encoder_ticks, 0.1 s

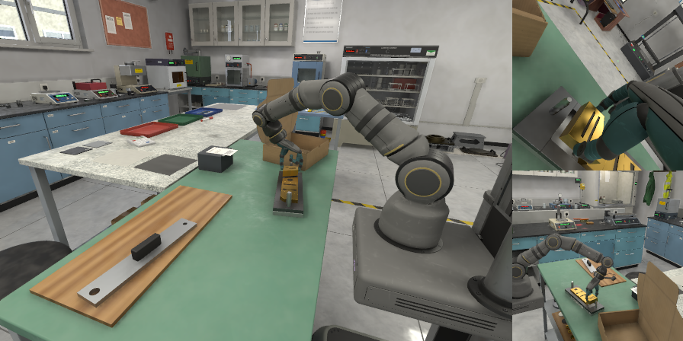R joints 16 47 -18 70 -10 94 140, 405 -259 869, -1 1 -100, -99 -17 0, 33, tips 12 8 105, 13 70 105, 5 38 53. Torso joints 480. Base. Camera 253 618 1224, 29 -88 -39, -95 -32 2
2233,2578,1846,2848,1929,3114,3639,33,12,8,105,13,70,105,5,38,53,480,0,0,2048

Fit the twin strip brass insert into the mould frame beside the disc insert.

2228,2586,1844,2851,1923,3110,3643,18,14,29,102,15,49,102,5,38,53,480,0,0,2048
